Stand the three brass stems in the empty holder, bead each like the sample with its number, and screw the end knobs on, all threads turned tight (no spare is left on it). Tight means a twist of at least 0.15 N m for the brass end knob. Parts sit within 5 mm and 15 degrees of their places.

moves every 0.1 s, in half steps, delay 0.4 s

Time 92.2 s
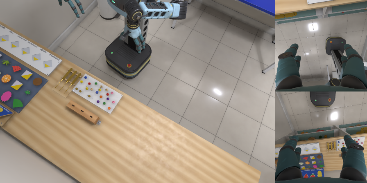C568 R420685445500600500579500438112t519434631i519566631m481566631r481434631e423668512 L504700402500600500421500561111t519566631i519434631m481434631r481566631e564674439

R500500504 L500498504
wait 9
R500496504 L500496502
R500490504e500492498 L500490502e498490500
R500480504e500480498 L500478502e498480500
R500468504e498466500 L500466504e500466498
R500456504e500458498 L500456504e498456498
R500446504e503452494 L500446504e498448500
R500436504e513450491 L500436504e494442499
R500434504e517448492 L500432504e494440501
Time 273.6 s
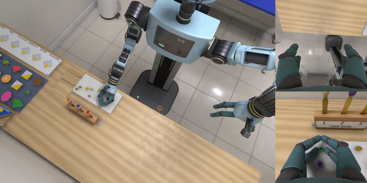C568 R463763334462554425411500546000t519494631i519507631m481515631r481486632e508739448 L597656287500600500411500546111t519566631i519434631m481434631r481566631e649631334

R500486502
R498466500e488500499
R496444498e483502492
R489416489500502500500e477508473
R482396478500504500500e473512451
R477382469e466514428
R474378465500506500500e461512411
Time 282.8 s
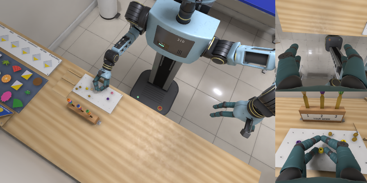C568 R453759357462554425410500545000t519493630i519506630m481514631r481485631e517732461 L597656287500600500411500546111t519566631i519434631m481434631r481566631e649631334

R463400432500506500500
R465400432500506500500e422512383
R463404432500506500500e420500383
R461416429e427488390
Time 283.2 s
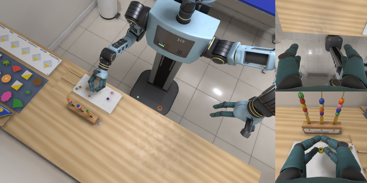C568 R449744348461554425411500546000t519493630i519506630m481514631r481485631e511738449 L597656287500600500411500546111t519566631i519434631m481434631r481566631e649631334

R461434431498504502500e438480403
R468454442
R476472457
R484488476
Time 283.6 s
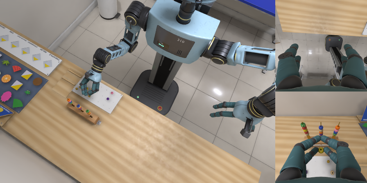C568 R442727336459554427413500550000t519493630i519506630m481514631r481485631e498741429 L597656287500600500411500546111t519566631i519434631m481434631r481566631e649631334

R491498489
R496502498
R500504500
R500504502
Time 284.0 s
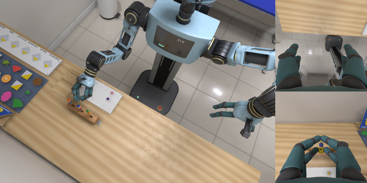C568 R436718325457554428414500551000t519493630i519506630m481514631r481485631e489738415 L597657287500600500411500546111t519566631i519434631m481434631r481566631e649631334

hold
hold
hold
R491500487
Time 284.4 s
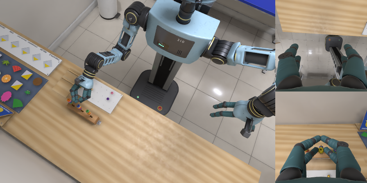C568 R435717323457554427414500551000t519493630i519506630m481514631r481485631e489738413 L597656287500600500411500546111t519566631i519434631m481434631r481566631e649631334

R483502474
R481504472
R486506480
R495510493
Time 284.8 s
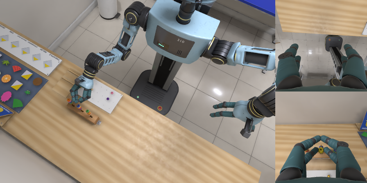C568 R435718323457554427414500551000t519493630i519506630m481514631r481485631e489738413 L597656287500600500411500546111t519566631i519434631m481434631r481566631e649631334

R498514500500500500500
R500526502
R500534502
R500530502
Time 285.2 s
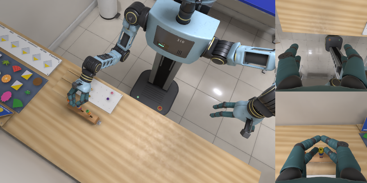C568 R432719319457554427414500551000t519493630i519506630m481514631r481485631e487737410 L597657287500600500411500546111t519566631i519434631m481434631r481566631e649631334

hold
R500504502
hold
hold
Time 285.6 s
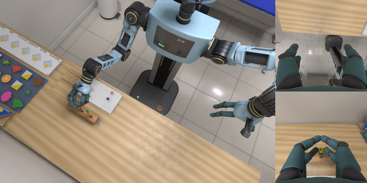C568 R432723319457554428414500551000t519493630i519506630m481514631r481485631e488737412 L597656287500600500411500546111t519566631i519434631m481434631r481566631e649631334

Rt500501500i500498499m500494498r500506498
R502500504t500496500i500504500m500499499r500502499
Rt500490501i500511501m500503500r500497500
R505500511t500489501i500512501m500505500r500496500
R515498530r500496500
R526498555500502500500t500496500
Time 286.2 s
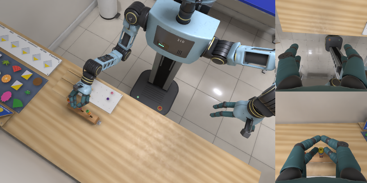C568 R432725318457554428414500551000t519492631i519506630m481514631r481485631e489738413 L597656287500600500411500546111t519566631i519434631m481434631r481566631e649631334

R532516580504508496500r500499500e536518560
R530540596509518495500e551518570
R521566601513528491500i500501500e561514571
R511582600513534489500
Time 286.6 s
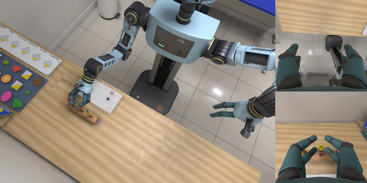C568 R434725321457554428414500551019t519482632i519517631m481518632r481481631e490738414 L597657287500600500411500546111t519566631i519434631m481434631r481566631e649631334

R506590597515536488500
R504592595515538488500
R503590589513536487500
R504588579511532487500e556492540
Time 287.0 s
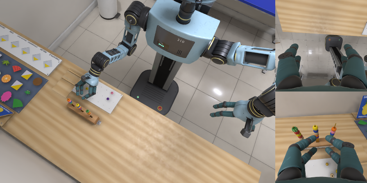C568 R439734339450559437422500562022t519481631i519519631m481519632r481481631e501742428 L597656287500600500411500546111t519566631i519434631m481434631r481566631e649631334

R502578555
R503564530505512494500
R500542514
R499524506
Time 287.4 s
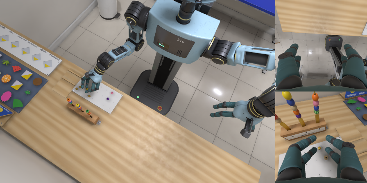C568 R439748352444567451434500575022t519481631i519519631m481519632r481481631e511742435 L597656287500600500411500546111t519566631i519434631m481434631r481566631e649631334

R500510502
R500504502
R500502502
hold
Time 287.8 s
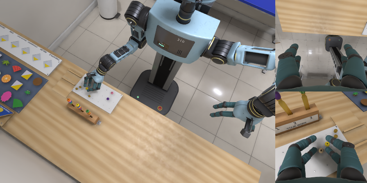C568 R439758358443570457440500580022t519481631i519519631m481519632r481481631e516740439 L597656287500600500411500546111t519566631i519434631m481434631r481566631e649631334

hold
hold
R502506502493500509500
R506514505486498519500
R507518507481498526500
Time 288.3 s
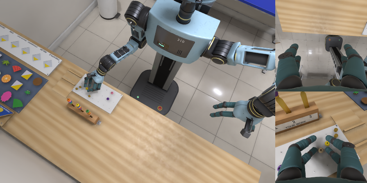C568 R439759358443570457440500580022t519481631i519519631m481519632r481481631e517740440 L597656287500600500411500546111t519566631i519434631m481434631r481566631e649631334

R509518509481498526500
R505518507486498519500
R502518502
R498512500
hold
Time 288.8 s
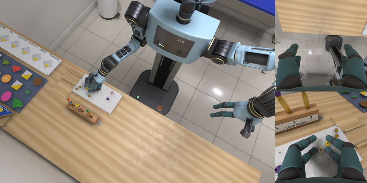C568 R440761358438562453440500580022t519481631i519519631m481519632r481481631e521739444 L597656287500600500411500546111t519566631i519434631m481434631r481566631e649631334

hold
hold
Rt500506500i500494500m500494500r500506500
R498500502
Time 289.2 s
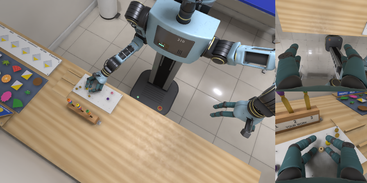C568 R440763358433554449439500579022t519481631i519519631m481519631r481481631e525737446 L597657287500600500411500546111t519566631i519434631m481434631r481566631e649631334

Rt500506500i500494500m500494500
Rt500506500i500494500m500494500r500506500
Rt500506500i500494500m500499500r500501500
Rt500506500i500494500m500499499r500501499
Rt500506500i500494500
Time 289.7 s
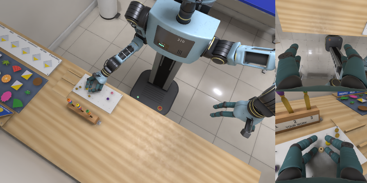C568 R440763358433554449439500579013t519486631i519515631m481515632r481484632e524737446 L597656287500600500411500546111t519566631i519434631m481434631r481566631e649631334

Rt500501499i500498499m500495498r500505498
Rt500504497i500493496m500488496r500511496
Rt500508495i500486492m500482493r500518493
Rt500511494i500482490m500478490r500522490
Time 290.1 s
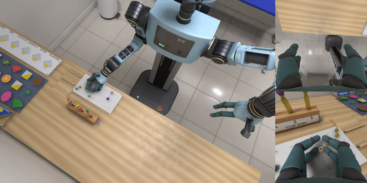C568 R440763358433554449439500579001t519492631i519509631m481515632r481485632e524737446 L597657287500600500411500546111t519566631i519434631m481434631r481566631e649631334

Rt500505498i500492496m500487495r500513495
Rt500499500i500499499m500493498r500507498
hold
Ri500499499
hold
Ri500498499
Rt500505498i500492497m500487495r500513495
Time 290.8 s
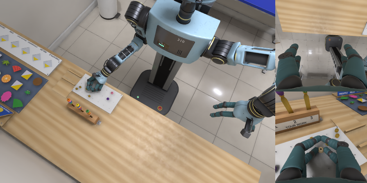C568 R440763358433554449439500579000t519493630i519506630m481514632r481486631e524737446 L597656287500600500411500546111t519566631i519434631m481434631r481566631e649631334

Rt500510496i500485493m500480491r500520491
Rt500509496i500487493m500481491r500519492
Rt500502500i500497499m500491497r500509497
R498500502t500499500i500500499m500493498r500507498
R498496502
R498490502i500499499
R498472500t500501499i500498499m500492497r500508497
R496448498500498498500t500506497i500491496m500484493r500516494e478506500
R484422484505490492500t500511495i500484492m500478489r500522490e439516489
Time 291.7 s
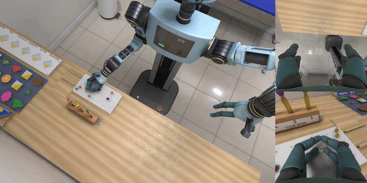C568 R440763358433554449439500579000t519493630i519507630m481514632r481485632e524737446 L597656287500600500411500546111t519566631i519434631m481434631r481566631e649631334

R469402467509480487500t500507497i500490495m500484493r500516493e391524468
R459388449512470485500t500500501i500499500m500493497r500507497e359522443
R454382441511466489500t500499501i500501500m500493498r500507498e349510425
R454378443504462498500
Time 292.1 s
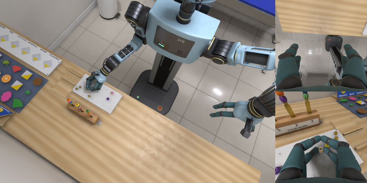C568 R439756357435555448438500578000t519494629i519505629m481513632r481486632e521738446 L597657287500600500411500546111t519566631i519434631m481434631r481566631e649631334

R456378445493462507500i500499500
R456388443485466510500t500504498i500494497m500488495r500512495
R454406437483474510500t500508496i500487494m500481492r500519492
R458430439487484507500t500510495i500485492m500479490r500521490
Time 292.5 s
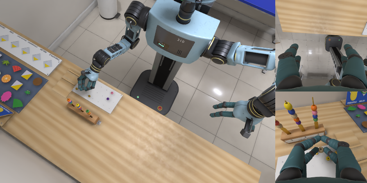C568 R433740349447563443426500568000t519493630i519507630m481514632r481485632e503741438 L596656287500600500411500546111t519566631i519434631m481434631r481566631e649631334

R465456448t500502499i500496498m500489496r500511496
R478478465t500499500i500501500m500493497r500507497
R490494483
R496502496
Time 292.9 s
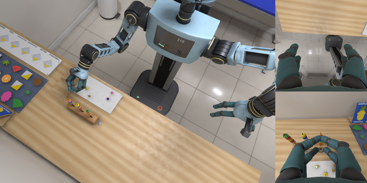C568 R424720337457555429414500552000t519494629i519505629m481513632r481486632e482737425 L597656287500600500411500546111t519566631i519434631m481434631r481566631e649631334

R500504500i500498499m500492497r500508497
Rt500506498i500491496m500485494r500515494
Rt500510495i500485492m500478490r500522490
Ri500486493m500479490
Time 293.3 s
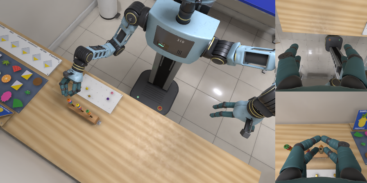C568 R422717332457554428414500551000t519492630i519507629m481514632r481485632e479735421 L596656287500600500411500546111t519566631i519434631m481434631r481566631e649631334

Rt500502499i500497499m500489496r500511496
Rt500499501i500501501m500493498r500507498
Rt500498501
R500500502t500499500
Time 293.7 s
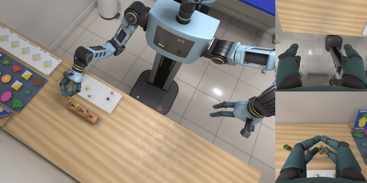C568 R421718332457554427414500551000t519494629i519505629m481513631r481486631e479736421 L597656287500600500411500546111t519566631i519434631m481434631r481566631e649631334

R493502491t500501499i500499499m500492497r500508497
R484502478t500506497i500492495m500485493r500515493
R483504474t500510495i500485492m500478489r500522490
R486506478i500487493m500479490r500521491
R493510489t500502500i500497499m500489496r500511496
R496512496t500498501i500502501m500494498r500507498
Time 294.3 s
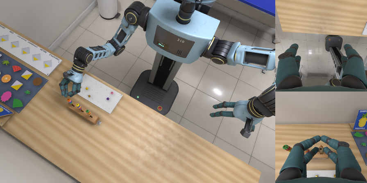C568 R421718331457554428414500551000t519492630i519506629m481514632r481486632e479736420 L597656287500600500411500546111t519566631i519434631m481434631r481566631e649631334

R500522500e503504510
R500532502
R500532502t500503499i500496498m500488496r500512496
Rt500508496i500488494m500481492r500519492
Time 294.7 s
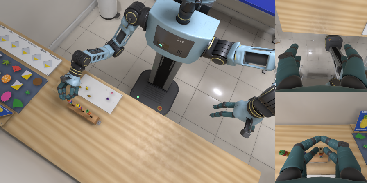C568 R419719327457554428414500551000t519493629i519505629m481513632r481486632e478734418 L596656287500600500411500546111t519566631i519434631m481434631r481566631e649631334

Rt500510495i500485492m500478489r500522489
Rt500505497i500492496m500484493r500516493
R500502502t500499501i500502501m500493498r500507498
hold
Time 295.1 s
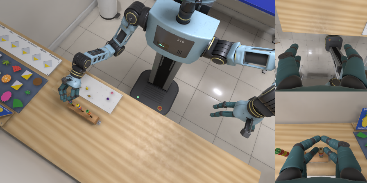C568 R418724327457554427414500551000t519493629i519506629m481513632r481486632e479736420 L597656287500600500411500546111t519566631i519434631m481434631r481566631e649631334

Rt500499501
Rm500493497
Rt500499500i500501500m500494497r500506497
Rt500493500i500508501m500500498r500500498
R502502504t500486501i500515502m500507499r500494499
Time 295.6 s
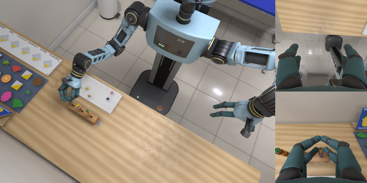C568 R418724327457554427414500551000t519492630i519507629m481514632r481486632e479736420 L597656287500600500411500546111t519566631i519434631m481434631r481566631e649631334

Rt500485501i500516502m500509500r500492500
R510498517t500490501i500511501m500509500r500492500
R522494539t500496500m500505500r500495500
R536492560504500498500m500502500r500498500
R544488575513500493500
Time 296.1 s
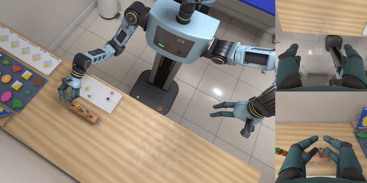C568 R419725327457554428414500551022t519480631i519518631m481519631r481481631e479736420 L596656287500600500411500546111t519566631i519434631m481434631r481566631e649631334

R542488575519500490500t500501500i500499500
R534490562521500488500
R522492541517500490500
R512496521
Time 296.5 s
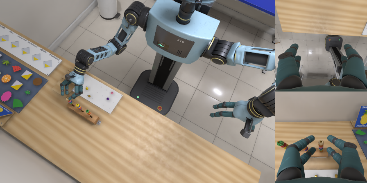C568 R422724333457555428414500551031t519476631i519524631m481523631r481477631e482737424 L597656287500600500411500546111t519566631i519434631m481434631r481566631e649631334

hold
hold
hold
Ri500501500
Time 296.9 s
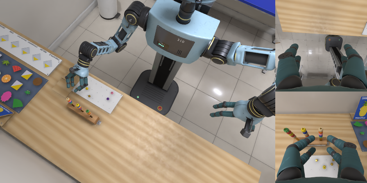C568 R428723343461565435414500551029t519477631i519523631m481523631r481477631e481737428 L597656287500600500411500546111t519566631i519434631m481434631r481566631e649631334

Rt500494502i500507502m500506502r500494502
Rt500480503i500520503m500520503r500480503
Rt500469502i500534502m500534502r500466502
Rt500464498i500536498m500536498r500463498
Ri500527497m500527497
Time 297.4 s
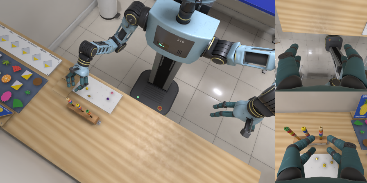C568 R428723344461566435414500551032t519476631i519524632m481524631r481476631e481737428 L597656287500600500411500546111t519566631i519434631m481434631r481566631e649631334

hold
hold
hold
R500500502t500499500
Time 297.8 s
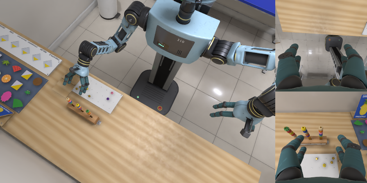C568 R428723344461566435414500551105t519439632i519560633m481560633r481440633e481737428 L597656287500600500411500546111t519566631i519434631m481434631r481566631e649631334

Re497494506 L500494504
Re501488508 L500486504e498486500
R500500502e509480513 L500476504e498476500
Re517472514 L502466502e500466498
Re520466516 L502460502e500460498
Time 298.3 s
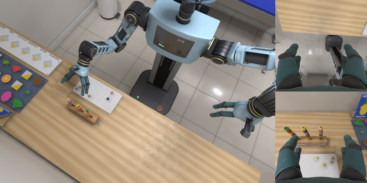C568 R428723344461566435414500551112t519434631i519566632m481566631r481435631e481737428 L597656287500600500411500546111t519566631i519434631m481434631r481566631e649631334

Re522462516 L502456502e500454498
Re522460516 L500454502e498454498
Re521460514 L500456502e498454498
R502500502e517464512 L500460502e498460498
